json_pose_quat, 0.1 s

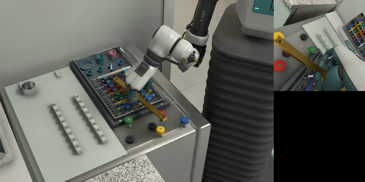R 383 -325 62, -7 -16 -98, 91 -40 0, 6, tips 18 32 107, 19 60 108, 6 45 63, -10 43 56, -22 41 51. Base. Camera 1211 35 901, -68 -30 -67, -39 92 -1
{"arm": {"position": [0.383, -0.325, 0.062], "rotation": [0.048, 0.835, 0.544, -0.073], "gripper": 0.006, "thumb": [0.018, 0.032, 0.107], "index": [0.019, 0.060, 0.108], "middle": [0.006, 0.045, 0.063], "ring": [-0.010, 0.043, 0.056], "little": [-0.022, 0.041, 0.051]}, "base": [0.000, 0.000, 0.000]}

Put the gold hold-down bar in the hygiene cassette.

{"arm": {"position": [0.384, -0.325, 0.062], "rotation": [0.048, 0.835, 0.544, -0.072], "gripper": 0.000, "thumb": [0.019, 0.048, 0.097], "index": [0.022, 0.042, 0.097], "ring": [-0.011, 0.043, 0.056], "little": [-0.021, 0.041, 0.051]}, "base": [0.001, -0.001, -0.078]}
